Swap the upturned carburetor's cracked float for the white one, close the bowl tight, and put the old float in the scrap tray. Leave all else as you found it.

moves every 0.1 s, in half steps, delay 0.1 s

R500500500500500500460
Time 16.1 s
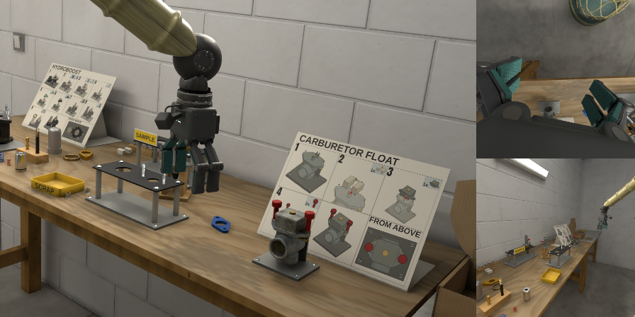C516 R487586496499600500445500584112e390468459

R504500507500504500460
R514500518500508500460
R528500535500532500460
R541502553500566500461
R549504563500584500500
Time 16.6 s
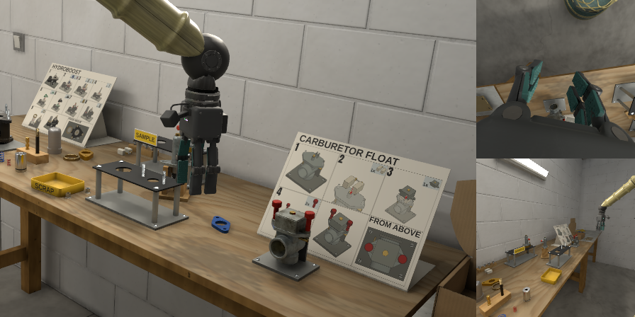C516 R491586502499600500462500592055e391470465

R548504565500586500500e517540596
R546504558501584498500e529534562
R545504554501582498500e537528539
R545504556500582500500e541526530
R544506558500582500500e546524521
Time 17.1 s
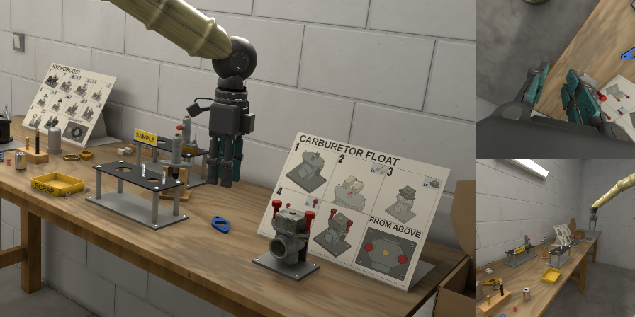C516 R504587519499600500541501591035e398480487

R544508558501580498500e548522513
R545508554501580498500e548524513
R545508554502582499500e547528519
R544508558502582499500e546530523
R542510557501580498500e543534526
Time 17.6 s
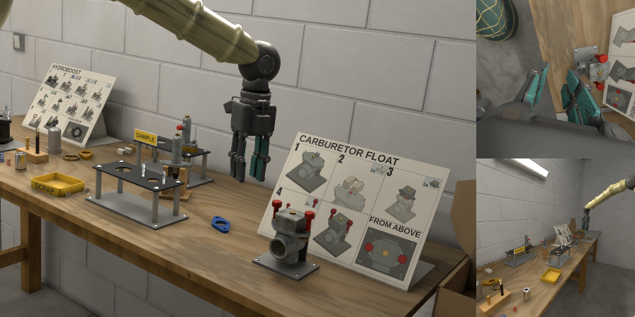C516 R518590536499600500596501529035e414489495

R543512555501580498500e543538526
R543514553502582499500e540544536
R545518554502582499500e536548541
R543522553501580498500e533554546
R538532550501576498500e534554543
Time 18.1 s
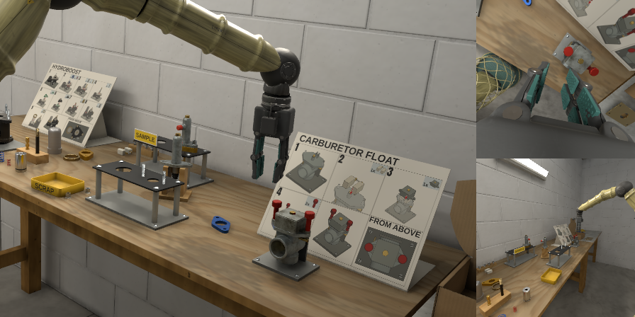C516 R529593550500600500592500460035e423499503

R533542545502570501500
R523540529502546499500
R509532511501518498500
R499518502
R498508499
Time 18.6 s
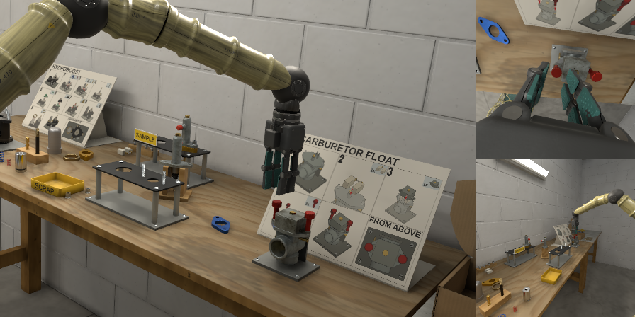C516 R536603558500600500567500426035e430512512

R498504499
R498502499
hold
hold
R502508499
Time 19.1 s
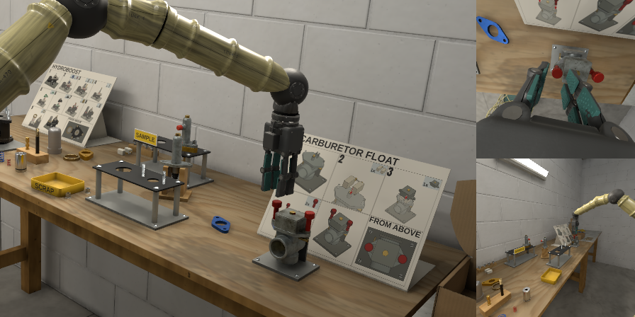C516 R535604558500600500567500426035e430512512

R502520499
R502530499
R500534500
R500528500
R500518500
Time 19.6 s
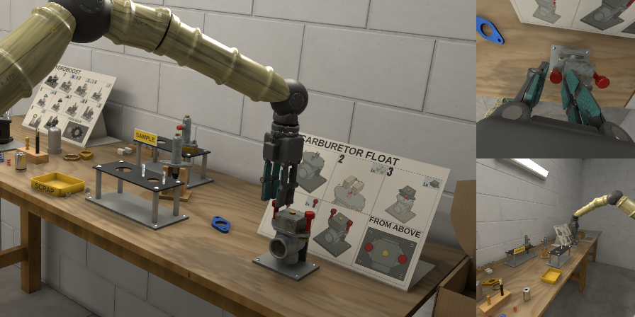C516 R536611558500600500567500426035e431514513

R500508500
R498504499
hold
R500500500500500500475
hold
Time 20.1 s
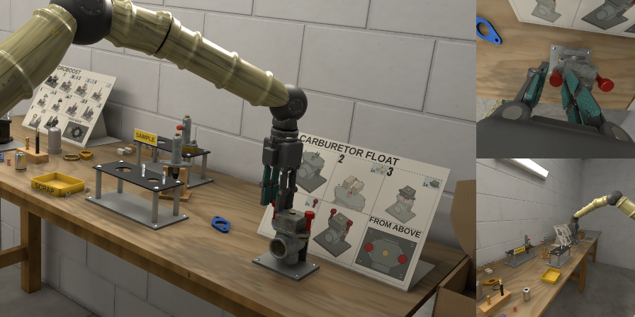C516 R536613558500600500567500426035e431515514

hold
hold
hold
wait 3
R499500502500456500500
R499500502500410500500
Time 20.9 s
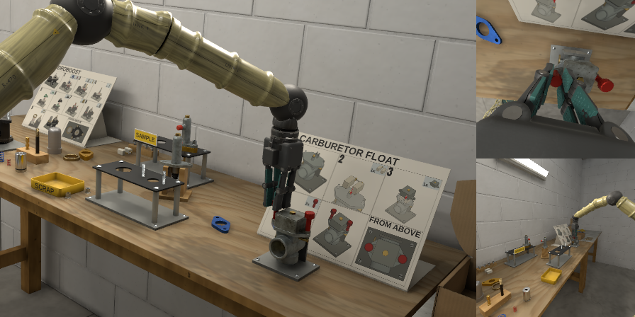C516 R536613558500600500567500426018e432515514

R500498500500394500500
R500498500500392500500
R499498502500392500500
R499498502500392500500e538486444
R498498501500394500500
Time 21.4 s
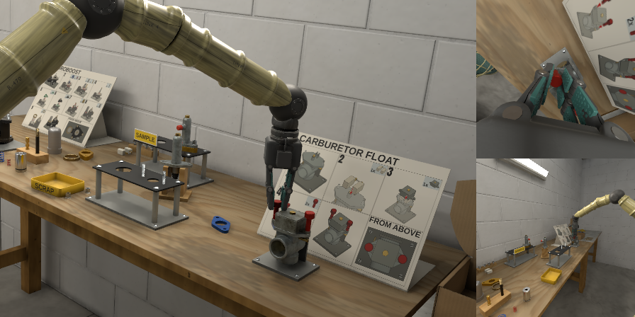C516 R536613558500600499599500512018e439510503

R498498501501394502500
R498498501501392502500
R498498501499392502500
R498498501499394502500
R498498501499394502500
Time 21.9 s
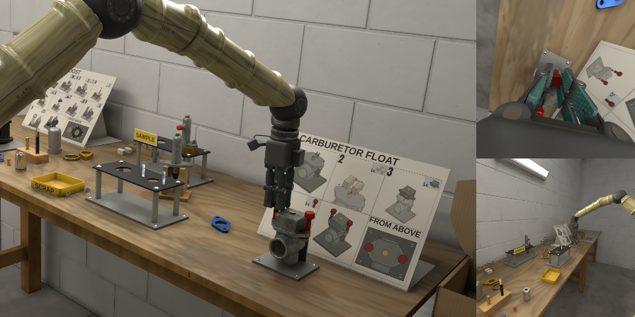C516 R536613558501600499541500591018e449509489

R498498501499392502500e544512446
R498498501501392502500
R498498501501394502500
R498498501500394500500
R498498501500394500500
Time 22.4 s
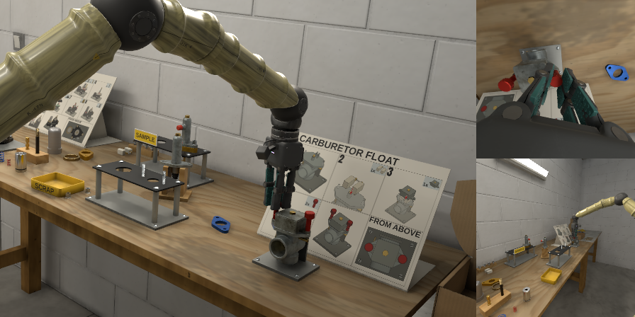C516 R536613558500600499443501582018e460512475

R498498501500392500500
R498498501500392500500e539528457
R498498501500394500500
R498498499501394502500
R498498499499392502500
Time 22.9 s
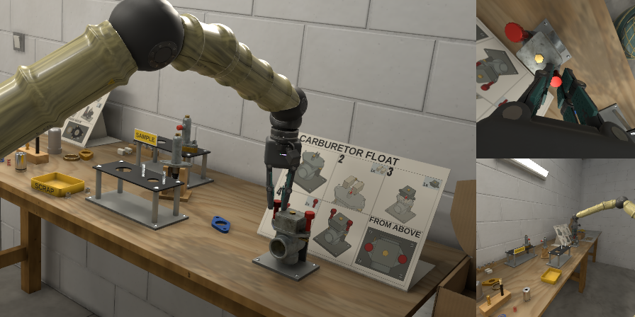C516 R536613558501600499400501494018e469518465

R498498499500392500500
R498498501500394500500e529532471
R498498501500394500500
R498498499500394500500
R498498499500394500500
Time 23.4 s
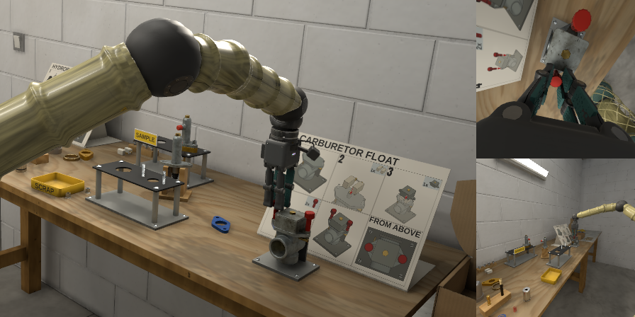C516 R536613558500600499454500411018e477526457

R500498500500392500500e525534478
R500498500500392500500
R500500500500394500500
R500500500500394500500e518532486
R499500502500400500500
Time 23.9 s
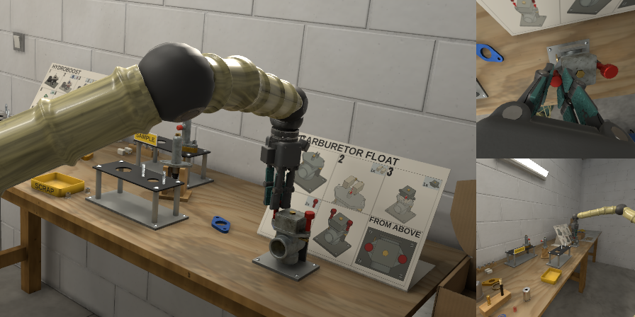C516 R536613558500600500560500420018e484536451

R500500500500438500500
R499500502500478500500
hold
hold
R500498500500502500512
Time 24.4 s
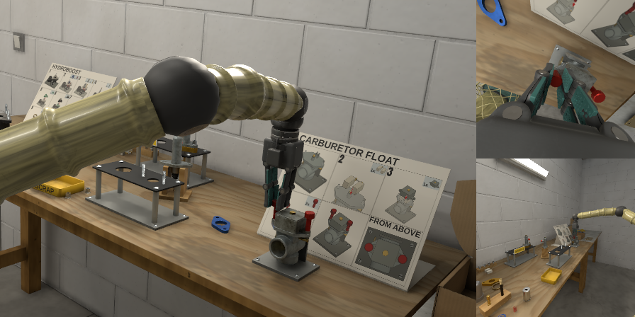C516 R536613558500600500586500449018e485538450

R500496500500508500500
R500496500500544500500
R500496500500584500500e489480509
R500496500500604500500
R500496500500606500500
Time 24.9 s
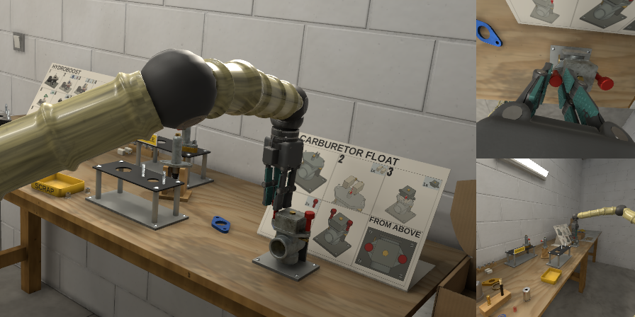C516 R536612558500600500557500418030e483536451

R498498501502606501500e482472514
R498500501502608501500
R500500500499608502500
R498498499499608502500e479472523
R498498501500610500500
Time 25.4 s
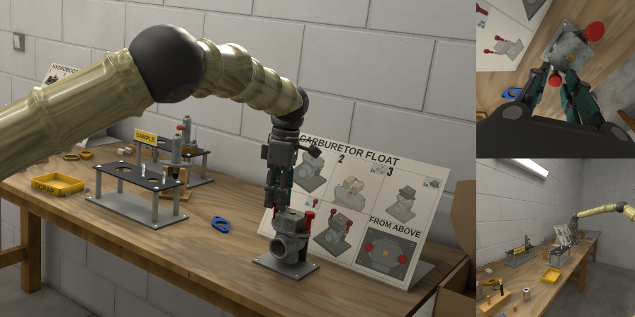C516 R536612558500600500459500409030e478528456

R498500499500610500500
R500498500500608500500e474472526
R499498502500608500500
R500500500500608500500
R498498499500608500500
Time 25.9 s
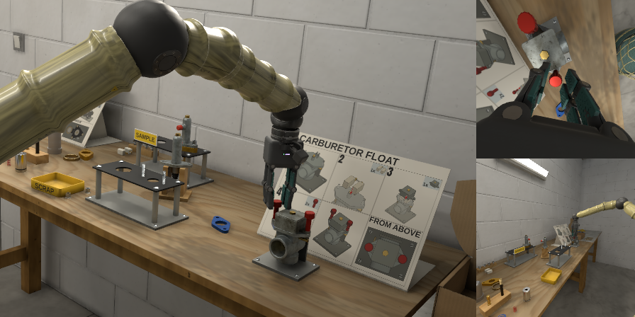C516 R536612558500600500400500490030e471519463

R498498501500610500500e470476535
R499498502500610500500
R500502500500608500500
R500500500500608500500
R500498500500608500500
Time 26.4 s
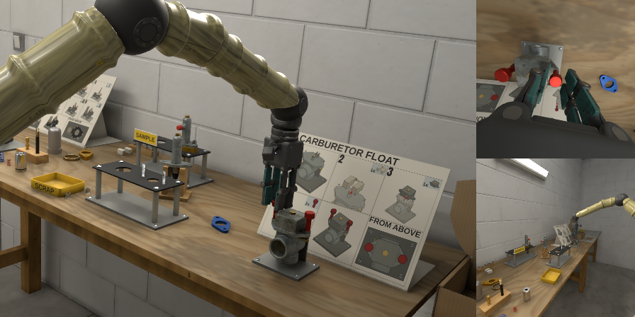C516 R536612558500600500451500587030e459511476

R498498499500608500500
R498500499502608501500e465488542
R499500502502610501500
R500500500500610500500
R500500500500608500500
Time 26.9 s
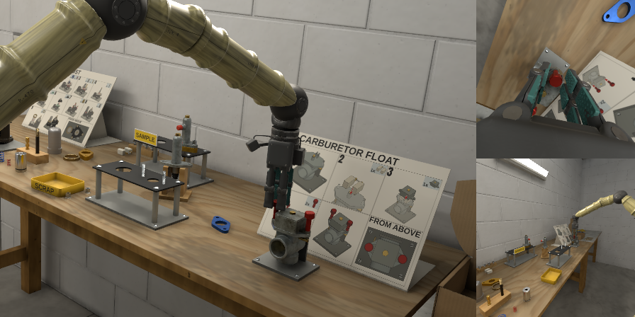C516 R536612558500600501542500591030e451509486

R498498499500608500500e466502547
R498498499499608502500
R500500500500608500500
R499502502500608500500
R498500501500608500500
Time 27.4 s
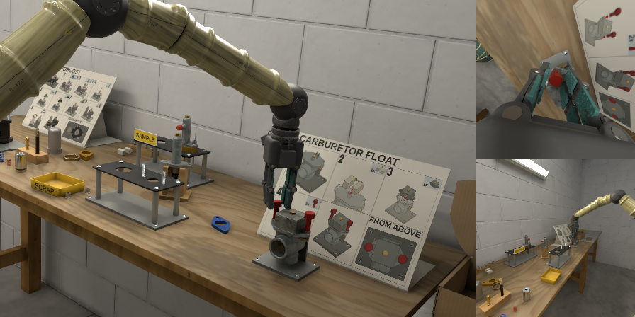C516 R536612558500600500599500510030e441510500

R500500500500606500500
R500500500500572500500
R500500500500528500500
hold
R501500498500498500479
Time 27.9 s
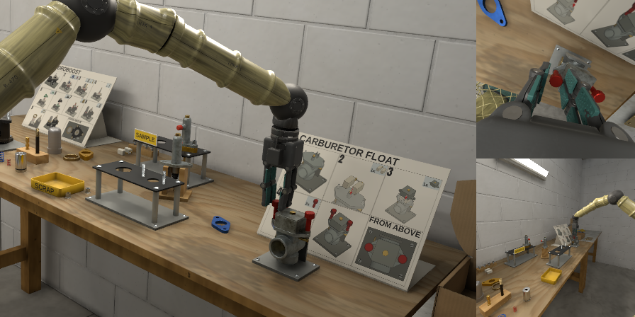C516 R536612558500600500586500448030e434513510

hold
hold
hold
R498498499500498500500
R498498499498462499500
R498498501498418499500
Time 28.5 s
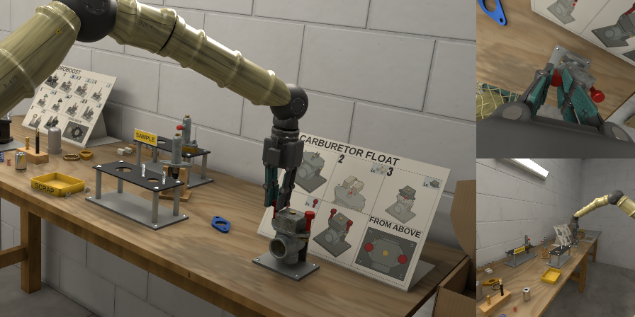C516 R536612558500600500586500450018e434513509

R498498499500396500500e535482448
R498498499502390501500
R498498499502390501500
R498498501500390500500
R498498501500390500500
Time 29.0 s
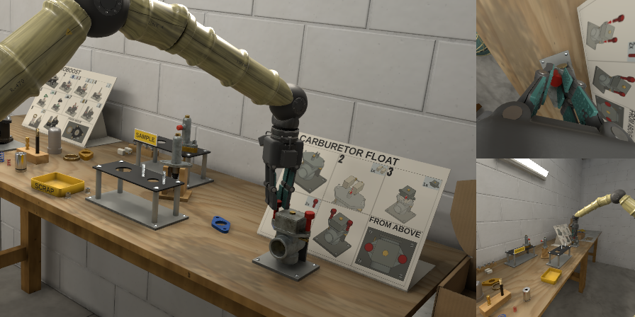C516 R536612558500600500592500538018e442509498

R498498501499390502500
R498498499499390502500
R498498499499390502500e547506442
R498498499499390502500
R498498499501392502500
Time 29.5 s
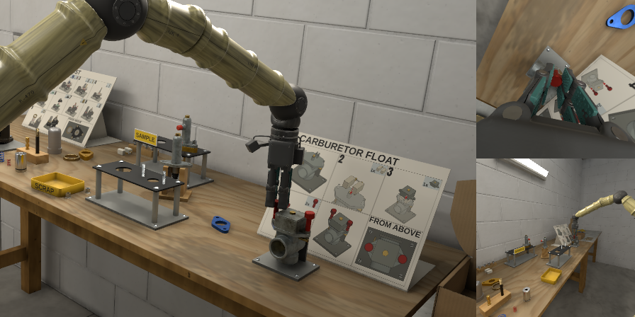C516 R536612558501600499513501599018e452509484

R498498499501392502500
R498498499500390500500
R498498499500390500500
R498498499500392500500e540526453
R498498499500392500500
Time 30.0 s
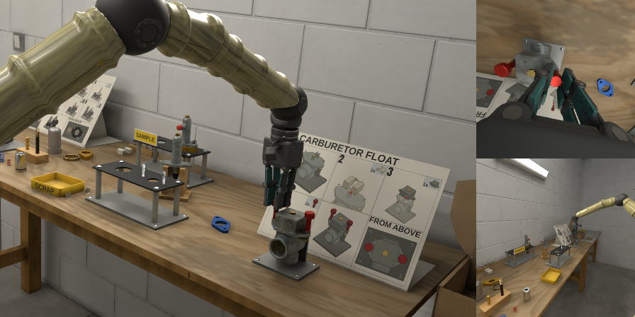C516 R536612558501600500420501560018e463513472

R498498499499390502500
R498498499499392502500
R498498499500392500500
R498498499500390500500e534532466
R498498499500390500500
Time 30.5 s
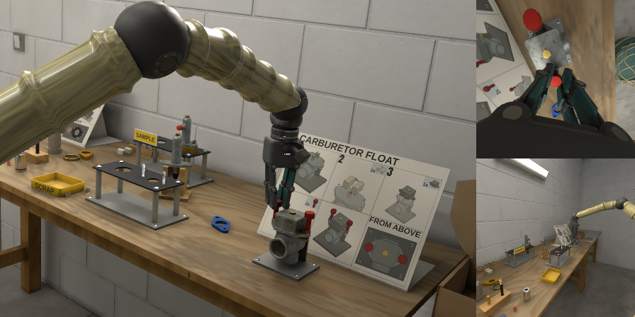C516 R536612558501600500408500462018e472521462

R498498499500392500500
R498498499500392500500
R500498500499392502500e525536476
R500498500499390502500
R500498500500392500500
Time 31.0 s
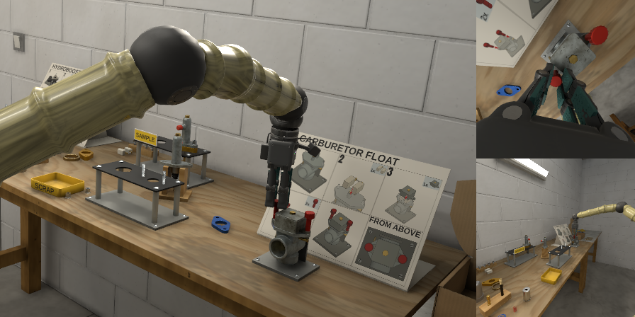C516 R536612558500600500487500401018e479529455

R498500499500396500500
R498500499500396500500e519532483
R498500499500396500500e527548478
R498500499500424500500e524546480
R500500500502466501500
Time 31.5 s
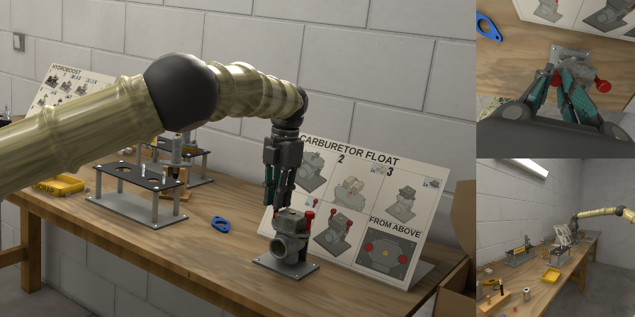C516 R536612558500600499577499436018e485538450

hold
hold
R498500499500502500512
hold
hold
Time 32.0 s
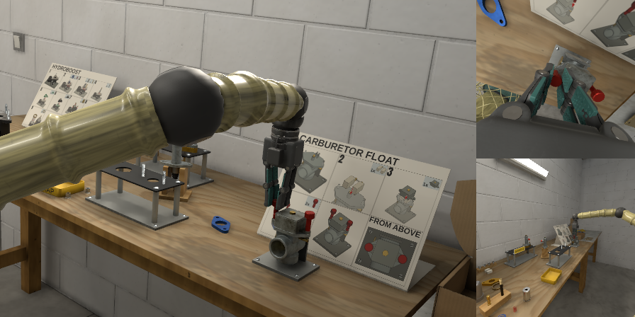C516 R536612558500600500586500448019e486541449

hold
R499498502500510500500
R499498502500548500500
R500500500500586500500e490482508
R498500499500600500500
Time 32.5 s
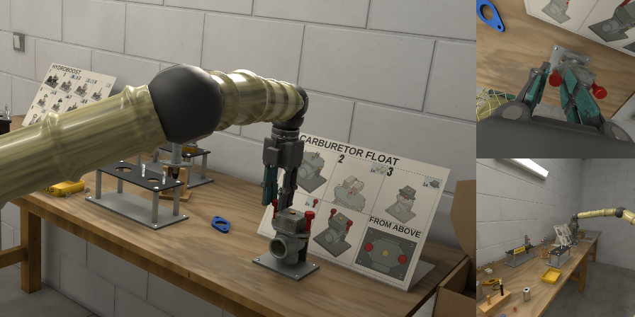C516 R536612558500600500576500435030e486540449

R498500499500604500500
R499496502502604501500e487476511
R498498501502604501500
R500500500499606502500
R498500499499608502500e483472518
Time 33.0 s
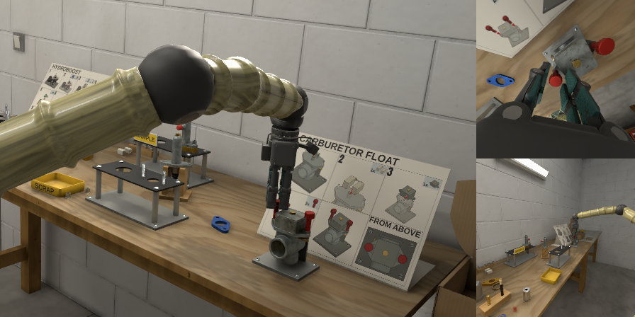C516 R536612558500600500488500401030e482533452

R498498501500608500500
R500498500500608500500
R499498502500608500500e478472521
R499498502500610500500
R500500500500610500500
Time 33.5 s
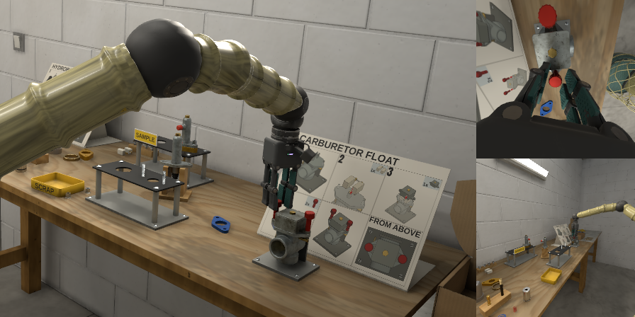C516 R536612558500600500405500470030e475524459

R498498499500608500500e472472526
R498498501500608500500
R500500500500608500500
R500500500500610500500
R498498501500610500500e470476535
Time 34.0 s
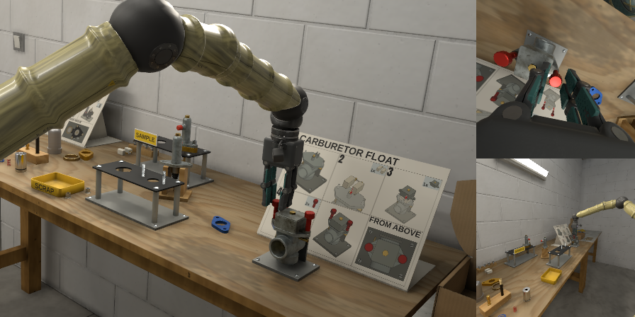C516 R536612557500600500419500559030e468517466

R499498502502608501500
R500500500502608501500
R500500500499608502500
R498498501499608502500
R498500501500608500500e463488544
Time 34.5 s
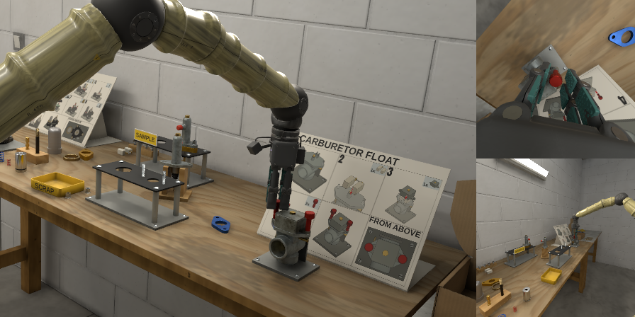C516 R536612558500600500511500599030e458511477

R500500500500610500500
R501498498500610500500
R500498500500608500500
R498500501500608500500e464498548
R498500499500608500500
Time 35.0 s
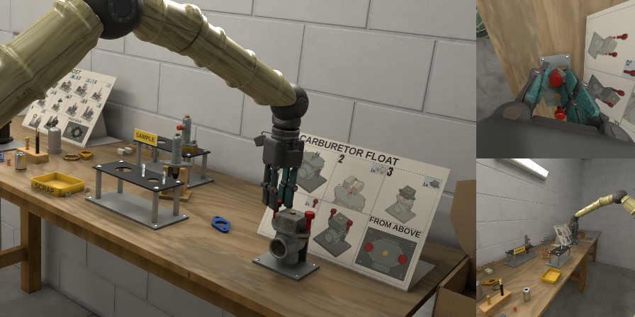C516 R536612558500600500592500540030e448509490

R501500498500608500500
R500500500500606500500
R499500502500572500500
hold
R501500498500504500500
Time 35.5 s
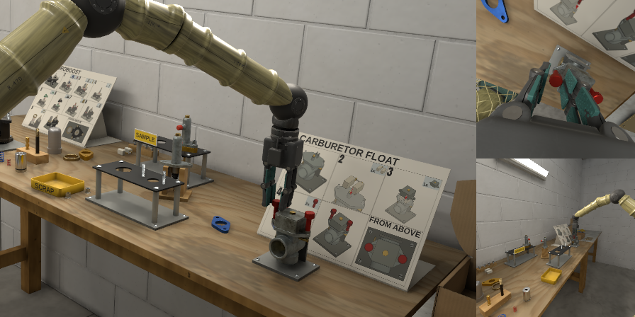C516 R536612558500600500587500451030e439510503

R498500499500500500479
hold
hold
hold
R500498500500496500500
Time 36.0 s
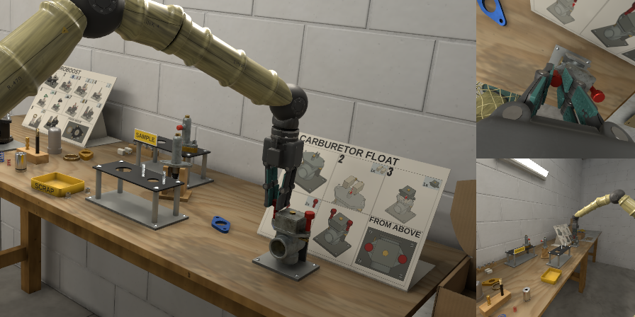C516 R536612558500600500586500449018e438510503

R498498499500462500500e517496478
R498498499498418499500
R498498499500396500500
R498498499500390500500
R498498501500390500500e543496443
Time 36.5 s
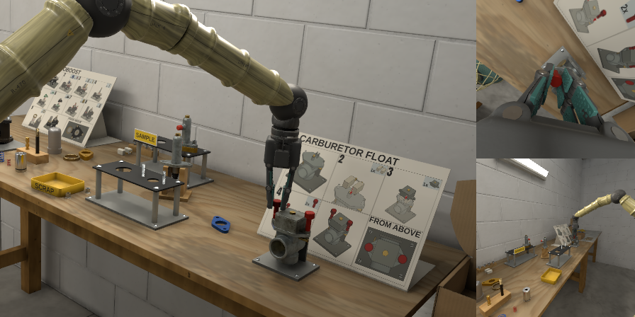C516 R536612558500600500600500497018e443509496

R498498501500390500500
R498498499499390502500
R498498499499390502500
R498498501499390502500e544512446
R498498499499390502500
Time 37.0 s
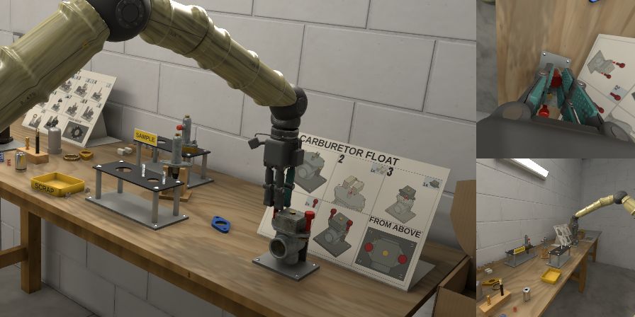C516 R536612558501600499552500585018e453509483

R498498499501390502500
R498498499499392502500
R498498499500392500500e539524455
R498498499500390500500
R498498499500390500500
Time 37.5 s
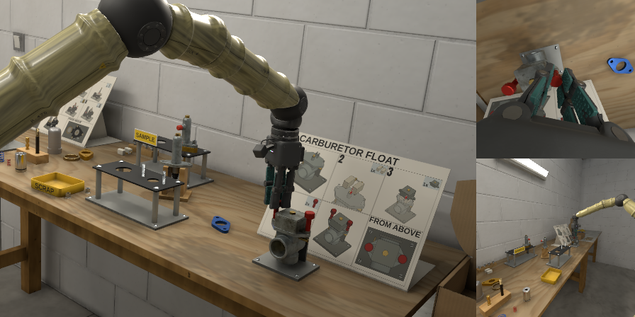C516 R536612558501600499452501588018e464514470

R498498499500392500500
R498498499500392500500e535532464
R498498499500390500500
R498498499500390500500
R498498499500392500500
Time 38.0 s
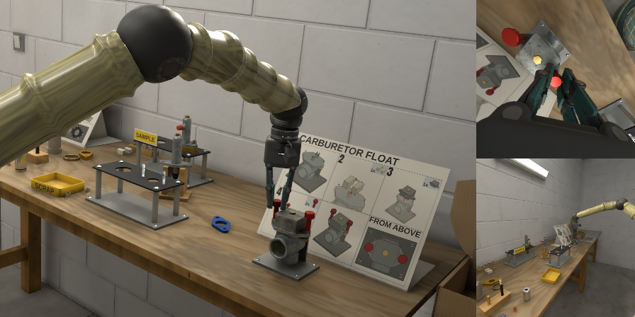C516 R536612558501600500400501502018e473522460

R498498499500392500500e528534474
R498498499500390500500
R498498499500392500500
R498498499500392500500e524532482
R498498499500392500500
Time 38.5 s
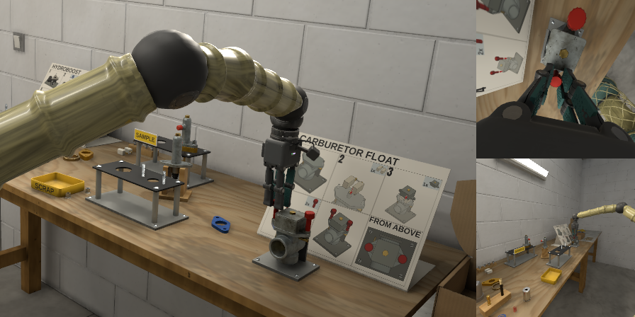C516 R536612558500600500448500415018e480530454

R500498500500394500500
R498498499500396500500e518530486
R498498499500396500500
R500498500500396500500
R498500499501396498500e524548482
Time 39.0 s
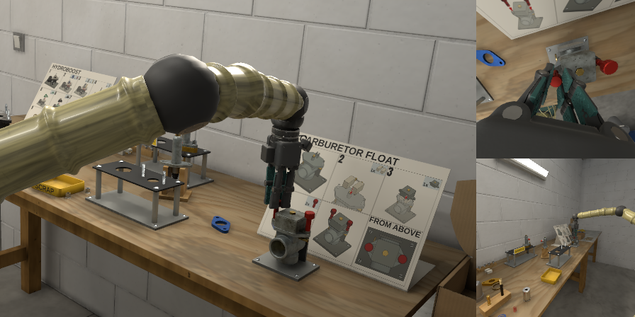C516 R536612558500600500554500416018e485539450

R498500499501420498500e529562477
R500500500500462500500
hold
hold
R498500499500502500512
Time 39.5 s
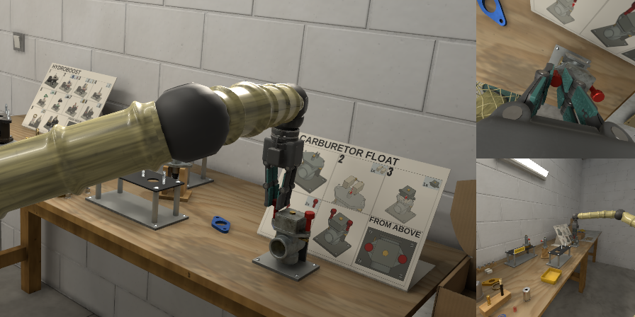C516 R536612558500600500586500449018e489547447

hold
hold
hold
R499498502500506500500
R500498500500542500500e498496501
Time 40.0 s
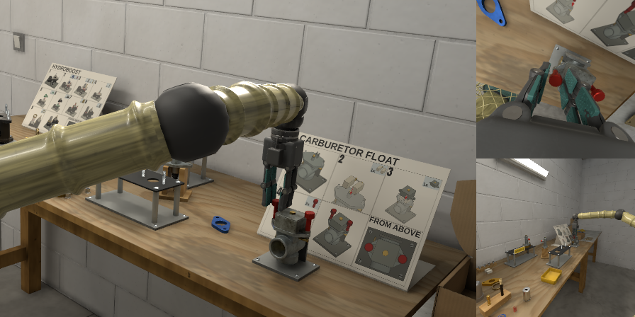C516 R536612557500600500586500448030e489547447

R500500500500582500500
R498500499502600501500
R498498501502602501500e492478506
R498498501499602502500
R499500502499602502500e489478509
